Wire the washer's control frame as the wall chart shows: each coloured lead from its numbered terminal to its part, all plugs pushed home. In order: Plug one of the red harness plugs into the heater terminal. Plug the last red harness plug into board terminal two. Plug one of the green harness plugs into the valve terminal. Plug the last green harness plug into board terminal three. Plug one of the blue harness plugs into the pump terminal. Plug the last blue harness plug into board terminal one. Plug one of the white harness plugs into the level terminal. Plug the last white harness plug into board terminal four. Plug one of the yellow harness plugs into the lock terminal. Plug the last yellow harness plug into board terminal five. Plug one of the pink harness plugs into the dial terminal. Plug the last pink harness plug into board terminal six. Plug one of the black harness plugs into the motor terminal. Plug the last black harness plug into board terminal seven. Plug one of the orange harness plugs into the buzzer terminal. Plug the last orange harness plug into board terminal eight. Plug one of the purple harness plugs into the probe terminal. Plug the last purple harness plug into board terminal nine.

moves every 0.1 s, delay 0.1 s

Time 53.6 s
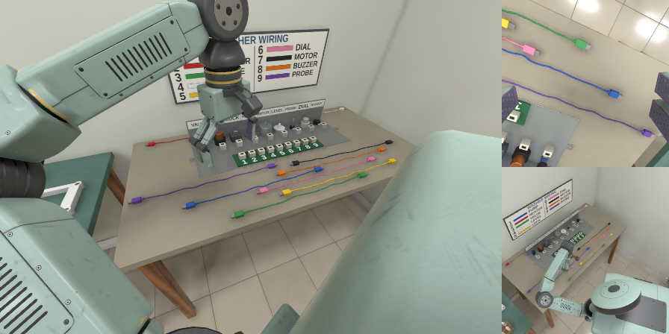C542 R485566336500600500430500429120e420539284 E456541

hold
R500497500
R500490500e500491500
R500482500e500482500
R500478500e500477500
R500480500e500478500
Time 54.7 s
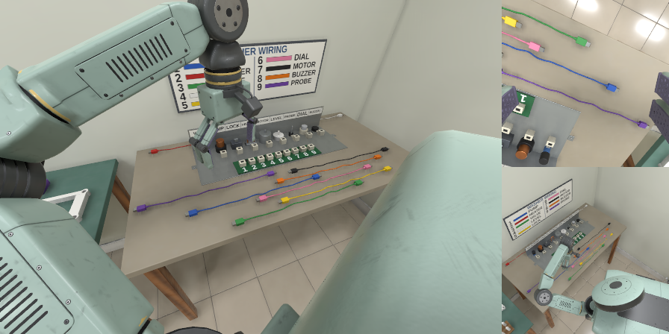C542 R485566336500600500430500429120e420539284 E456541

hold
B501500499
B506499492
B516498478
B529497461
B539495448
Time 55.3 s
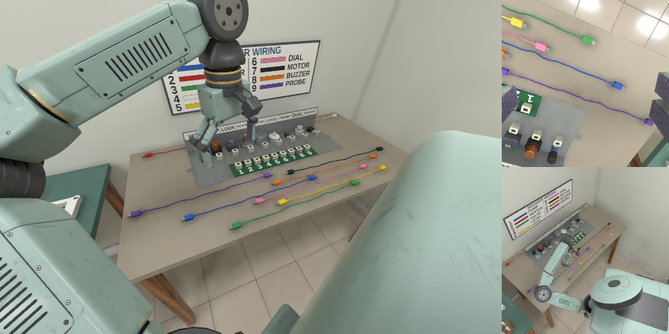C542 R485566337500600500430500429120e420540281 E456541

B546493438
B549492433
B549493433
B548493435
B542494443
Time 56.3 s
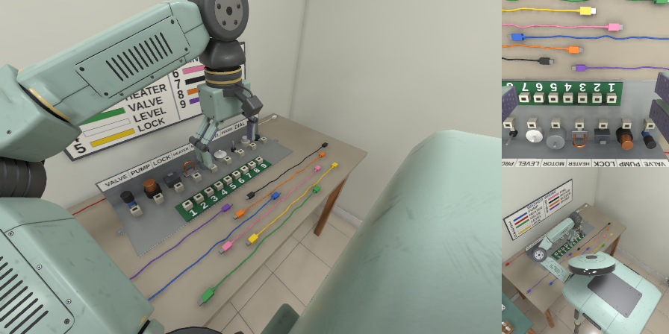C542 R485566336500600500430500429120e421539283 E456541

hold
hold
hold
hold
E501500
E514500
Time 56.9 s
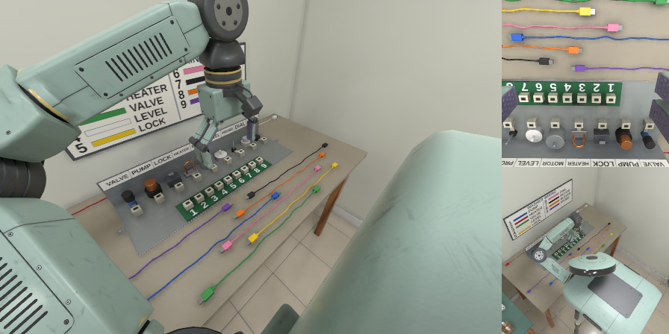C542 R485566336500600500430500429120e420539284 E456541

E541501
E575502
E603503
E616503
E611503
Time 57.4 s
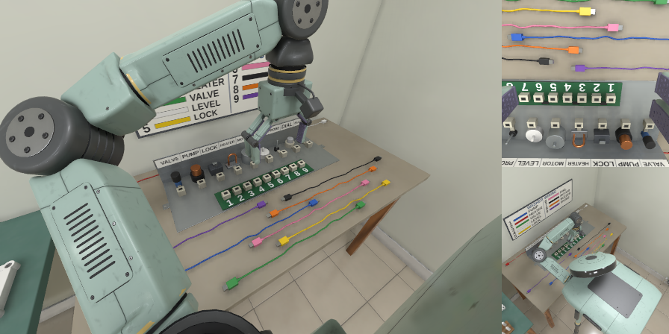C542 R519566336500600500411500454120e441539305 E474541

E586502
E552501
hold
hold
hold
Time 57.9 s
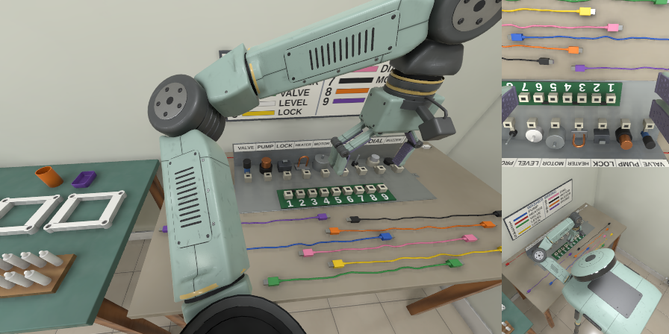C543 R556566322500600500401500488120e472539321 E495542

hold
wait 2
R490505509501496500460
R479511520503491500460
R467516532504486501460
R460519538505483501460
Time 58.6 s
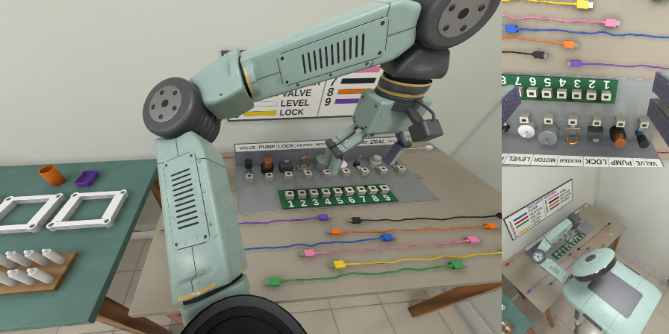C543 R552568325500600502401500483113e468540321 E495542

R457521541506481502460
R455521542506481503460
R455520542506481503460
R455520542505481503460
R455520542505482503460
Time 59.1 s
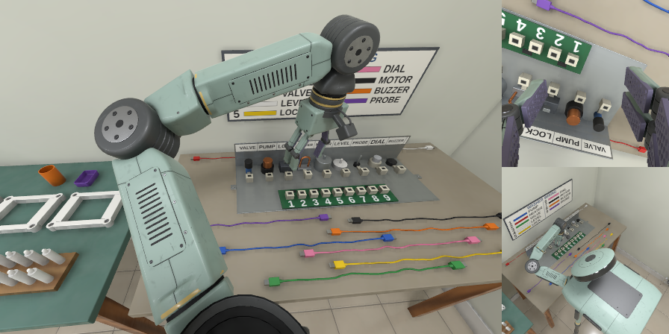C543 R529579346494599511413500451070e450546314 E495542

R456520541505482504468
R456520541505482504500
R456520542505482505500
R455519543505482505500
R455519543505481505500
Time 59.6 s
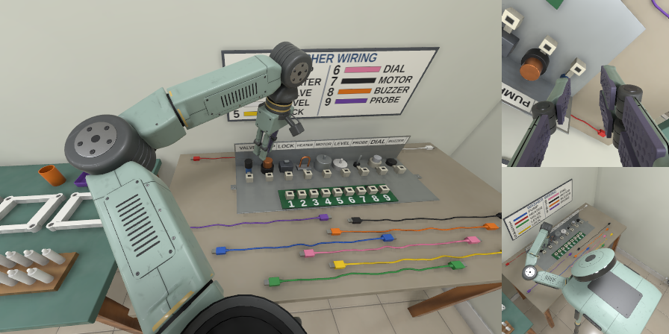C543 R507589365485598514431500427029e442551310 E495542

R454519543504481505500
R455518542503482505500
R456517541503483505500
R455518543503483506500
R456519541503484506500
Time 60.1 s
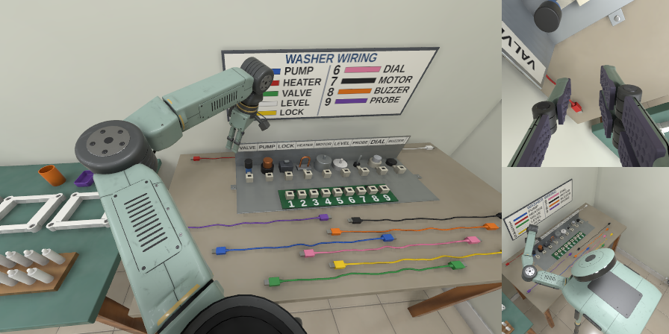C543 R479600390470595511463499407028e442554312 E495542

R456520541503483506500
R454523540502482506500
R456525537502483506500
R460527531502485506500
R465528525502487505500
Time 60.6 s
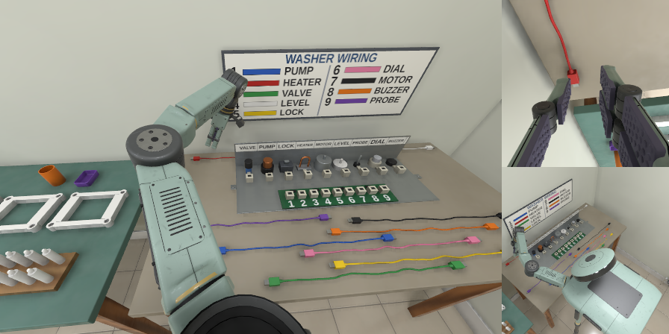C543 R454611410459591502494499400028e453562322 E495542

R475525516501491504500
R484520508501494503500
R493512504501497502500
hold
hold
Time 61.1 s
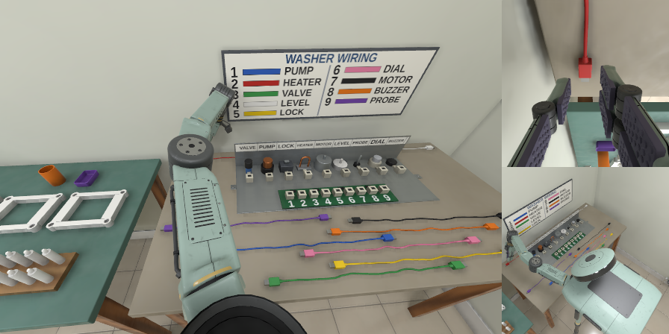C543 R442623417454588495510500401028e464571329 E495542

R500499500
hold
hold
R495505500
R488511499
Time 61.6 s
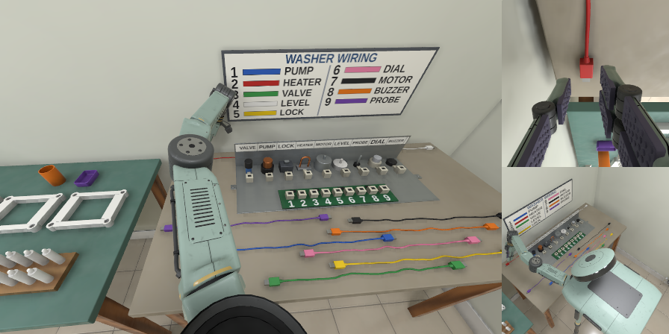C543 R442623417453588495510500400028e464571329 E495542

R485516498
R488518498
R493519499
R496518500
R498513500
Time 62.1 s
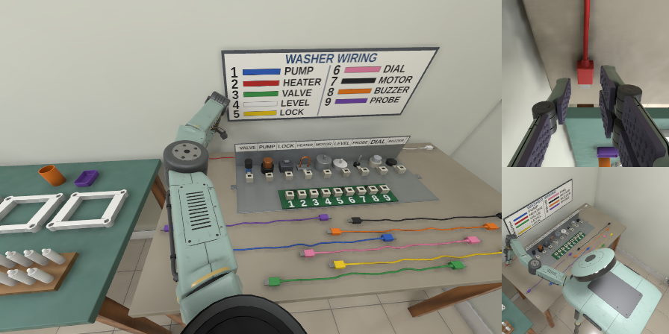C543 R436631416453588495510500400028e460575328 E495542

R500508500
R500504500
hold
hold
R500500500500500500471
hold
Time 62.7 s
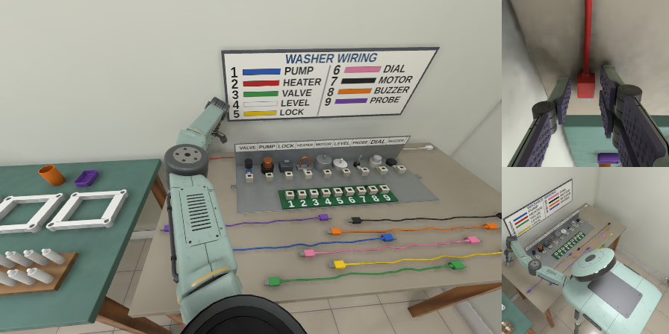C543 R435635416453588495510500400028e460577329 E495542

hold
hold
hold
hold
hold
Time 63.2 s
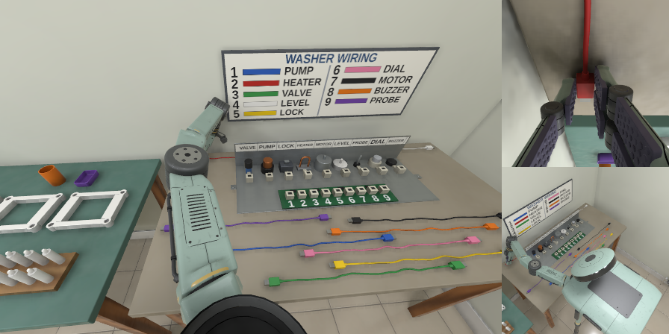C543 R435635416453588495510500400017e460577329 E495542

hold
hold
hold
R499488498
R496477494500498499500
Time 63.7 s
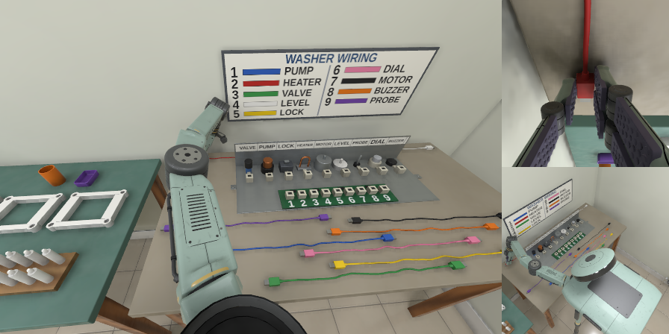C543 R435635416453588495510500400017e460577328 E495542

R489472482500494497500
R482474470500491495500
R478474464500488494500
R478474463501487493500
R480474462501487493500
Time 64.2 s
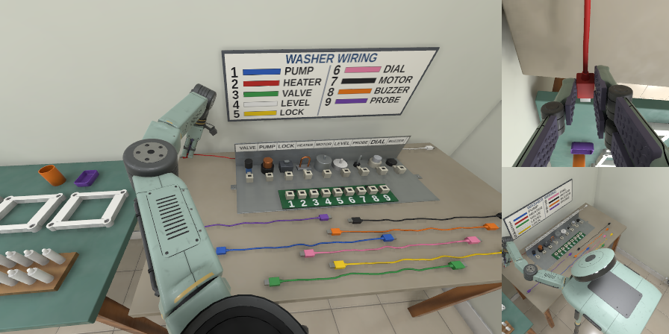C543 R428621403460591491524500403017e447568320 E495542

R481474459501487493500
R485476458501487494500
R488479455502487494500e469483461
R491482454502487493500e471483458
R492483452502487493500
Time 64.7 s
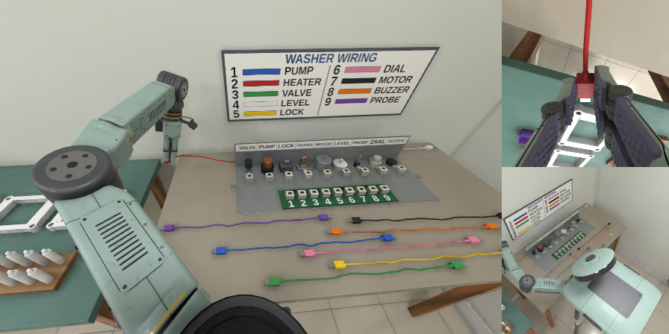C543 R420608380473596488546501411017e430559301 E495542

R493484452502487493500
R494485451503487494500
R494485450503486494500
R495486452503487494500
R496487453503487494500
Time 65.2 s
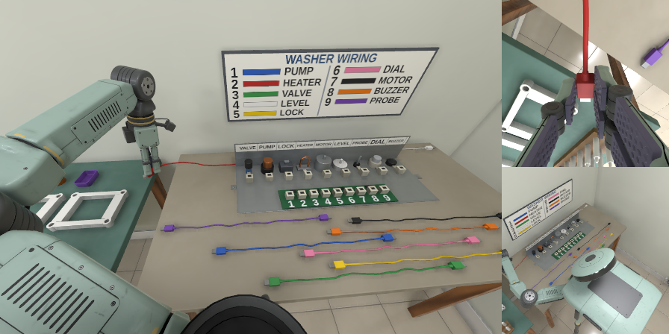C543 R418600355486598489565501424017e417554275 E495542

R496486451504487494500
R496486450504487495500
R497487452504488495500
R498488455504488495500
R498490461503490496500
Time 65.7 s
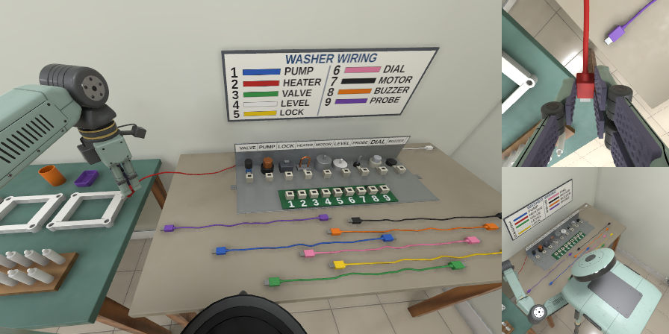C543 R416593329496600496581501441017e412552246 E495542

R498493469502492497500
R498495478502494498500
R499497489
R500499496
hold
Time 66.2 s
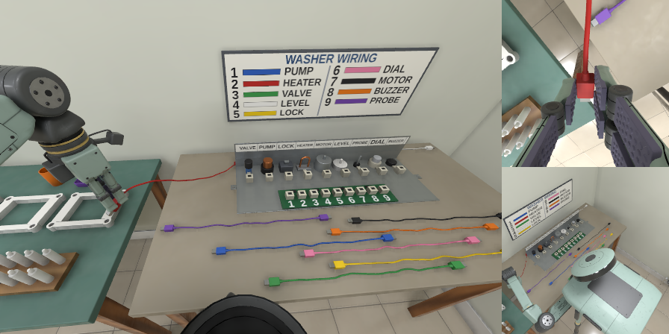C543 R416590317500600500587500450017e414553230 E495542

hold
hold
hold
hold
B499497500
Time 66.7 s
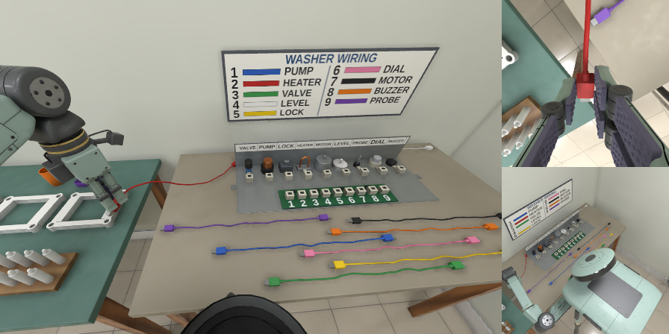C543 R416590317500600500587500450017e414553230 E495542

B497494500
B496491500
B495489500
B494486500
B493483500
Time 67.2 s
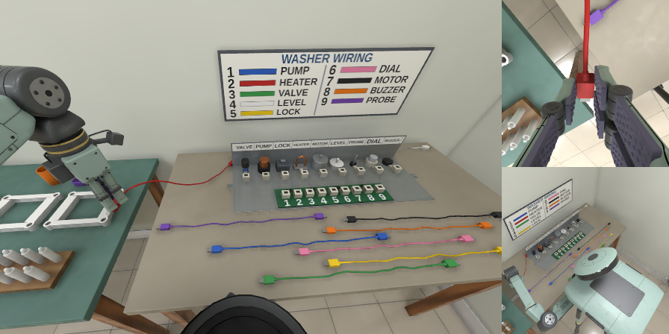C543 R416590317500600500587500450017e413553230 E495542

B492480500
B491478500
B490476500
B489473500
B488471500
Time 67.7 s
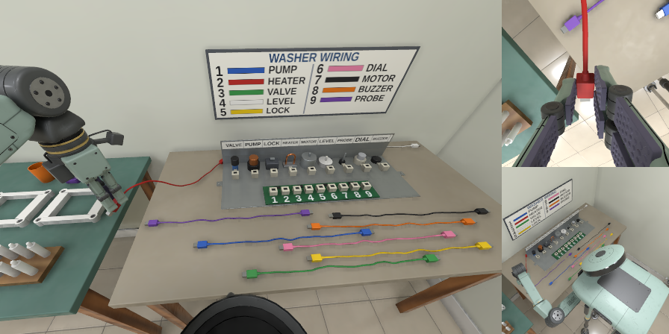C543 R416590317500600500587500450017e412553230 E495542

B487469499
B487467499
B486464500
B485463500
B484462500
